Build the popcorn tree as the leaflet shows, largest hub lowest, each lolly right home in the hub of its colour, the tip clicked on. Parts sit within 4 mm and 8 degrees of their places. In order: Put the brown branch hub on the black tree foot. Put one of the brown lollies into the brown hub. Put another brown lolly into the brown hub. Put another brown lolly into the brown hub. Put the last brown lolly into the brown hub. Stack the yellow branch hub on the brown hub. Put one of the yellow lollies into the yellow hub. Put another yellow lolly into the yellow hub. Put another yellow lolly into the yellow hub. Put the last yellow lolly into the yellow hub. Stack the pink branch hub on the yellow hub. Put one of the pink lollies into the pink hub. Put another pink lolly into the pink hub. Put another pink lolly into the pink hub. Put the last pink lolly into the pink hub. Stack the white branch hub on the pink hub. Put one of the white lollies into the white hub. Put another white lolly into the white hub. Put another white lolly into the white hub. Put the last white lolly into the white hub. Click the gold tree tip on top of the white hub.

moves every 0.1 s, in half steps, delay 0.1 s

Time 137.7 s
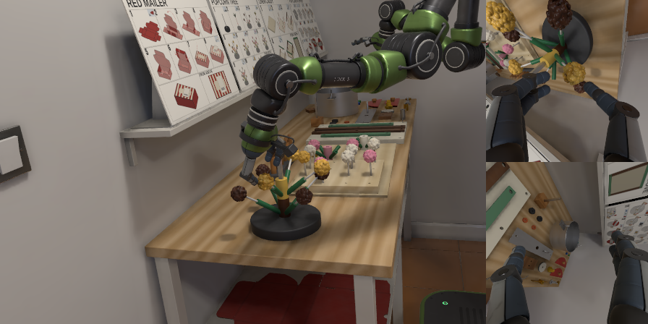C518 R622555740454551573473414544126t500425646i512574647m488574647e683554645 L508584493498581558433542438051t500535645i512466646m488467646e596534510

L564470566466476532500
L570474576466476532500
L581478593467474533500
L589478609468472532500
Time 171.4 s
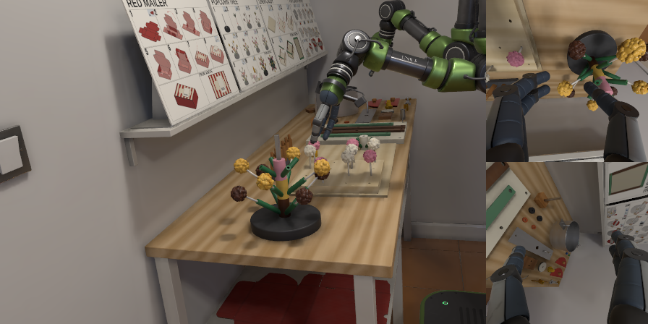C518 R622556741454552572473414544126t500425646i512574647m488574647e683554645 L547580538464593505458489410052t500535646i512466647m488466647e654554537

L617530600478526495500
L616536602480526494500
L614542600480526494500
L612548599480526494500
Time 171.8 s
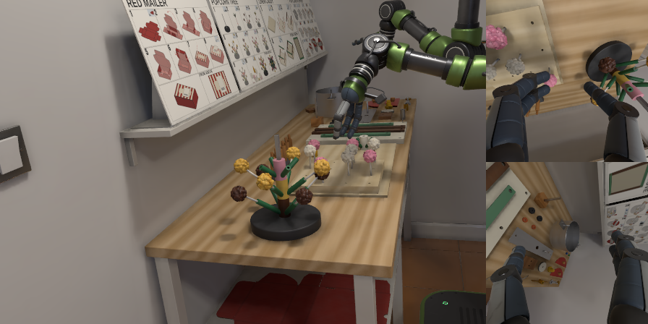C518 R622556741454552572473414544126t500425646i512574647m488574647e683554645 L564585554466594498446479418052t500535646i512466647m488466647e666552528

L611554598480526494500
L604554590480526494500
L591554579482522495500
L567552556487516494500
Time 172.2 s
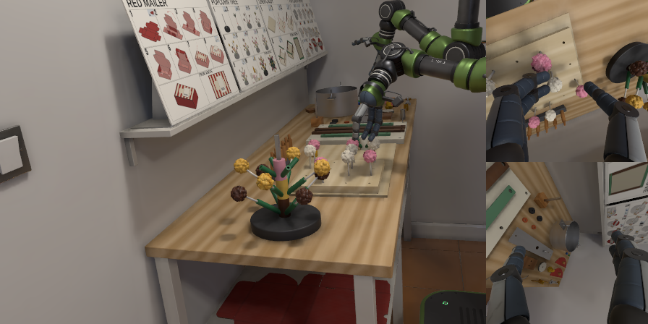C518 R622556741454552572473414544126t500425646i512574647m488574647e683554645 L581593568468594492435472429052t500535646i512466647m488466647e664551518

L542552535492510495500
L520542516
L506528506
L501514502
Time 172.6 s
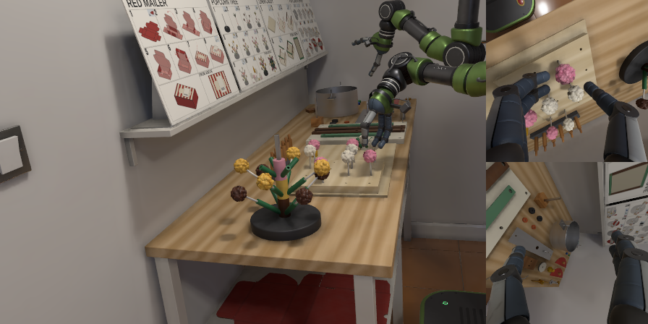C518 R622556741454552572473414544126t500425646i512574647m488574647e683554645 L587600574469594489431469435052t500535646i512466647m488466647e659551517

L500506500
hold
hold
hold
L500514496
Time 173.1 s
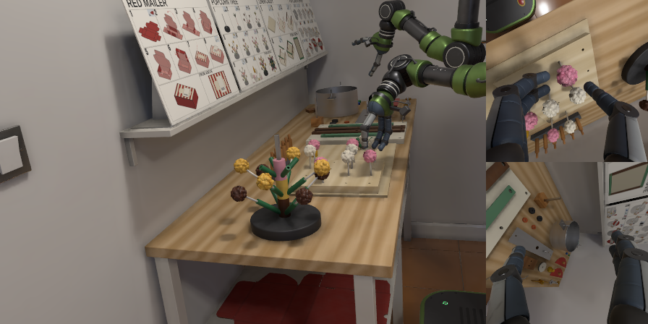C518 R622556741454552572473414544126t500425646i512574647m488574647e683554645 L587601574469595489430470435052t500535646i512466647m488466647e659551517

L495528492t500496500i500504500m500504500
L491540489t500496499i500503499m500503499
L491542489t500497500i500503500m500503500
L495530492t500497500i500502500m500502500
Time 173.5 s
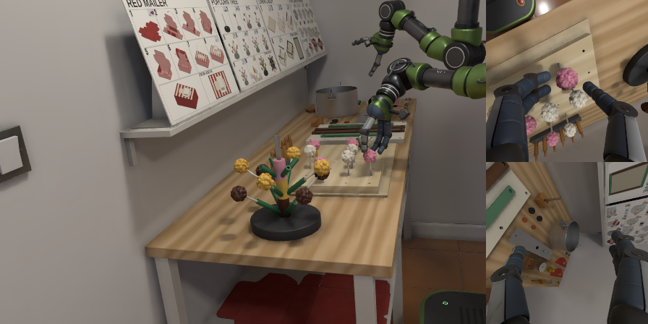C518 R622556741454552572473414544126t500425646i512574647m488574647e683554645 L586604573469595489431470435047t500532646i512468647m488469647e659551517

L497518495t500494499i500504500m500504500
Lt500498500i500502500m500501500
L502502499t500497500i500504500m500503500
Lt500496500i500505500m500505500
